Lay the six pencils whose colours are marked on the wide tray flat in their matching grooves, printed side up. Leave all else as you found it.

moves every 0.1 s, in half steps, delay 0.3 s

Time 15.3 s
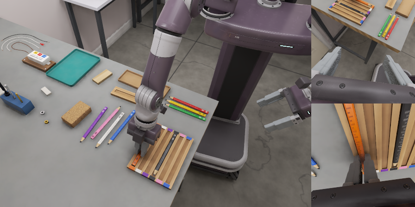C551 R491677338487596475589500455011e520567389 L587646357427568502510508599094e635541373

R502498501500500500510
R502498501500500500505
hold
hold
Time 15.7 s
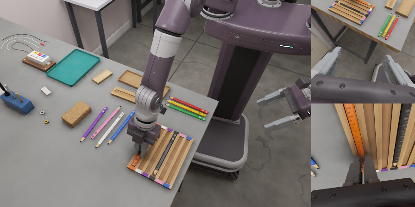C551 R490677337487596475589500455011e520567389 L587646357427568502510508599094e635541373

R500488503
R500472503
R501454518
R506444546501504498500
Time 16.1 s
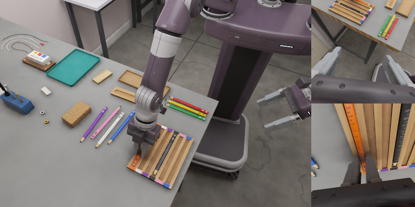C551 R490677337488596475589500455016e520567389 L587646357427568502510508599094e635541373

R506454574503506500500
R506478594503508500500
R505498578
R504502542501504498500
